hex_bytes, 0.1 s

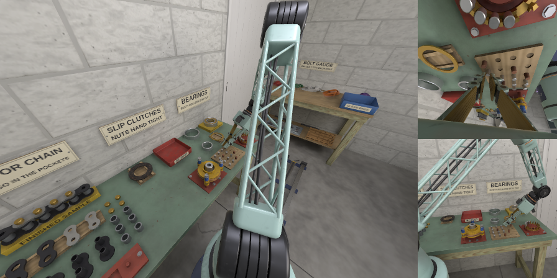R 119 622 750, -57 76 -30, 46 0 -89, 13. Base. Camera 670, 0 61 79, 100 0 0

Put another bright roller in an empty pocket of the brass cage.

7DF8007DA800800800F32800800800
